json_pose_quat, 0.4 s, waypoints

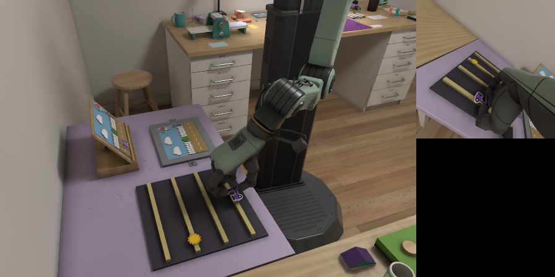R 434 -448 21, 0 0 -100, 7 -100 0, 14, tips 23 32 129, 24 79 131, 8 52 79, -13 50 70. Base. Camera 940 -638 577, -78 20 -59, 25 97 -1
{"arm": {"position": [0.434, -0.448, 0.021], "rotation": [0.002, -0.999, -0.037, 0.001], "gripper": 0.014, "thumb": [0.023, 0.032, 0.129], "index": [0.024, 0.079, 0.131], "middle": [0.008, 0.052, 0.079], "ring": [-0.013, 0.050, 0.070]}, "base": [0.000, 0.000, 0.000]}

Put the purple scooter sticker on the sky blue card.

{"arm": {"position": [0.399, -0.452, 0.027], "gripper": 0.000, "thumb": [0.023, 0.034, 0.127], "index": [0.024, 0.075, 0.129], "middle": [0.008, 0.053, 0.078], "ring": [-0.013, 0.050, 0.069]}}
